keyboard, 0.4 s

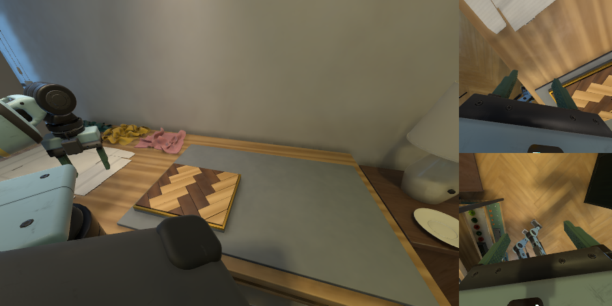R 363 299 -325, 1 100 0, 0 0 -100, 110. L -417 306 397, 0 100 0, 87 0 50, 70. Base. Head 55 32. Camera 447, 0 53 85, 100 0 0

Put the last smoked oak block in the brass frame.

esc
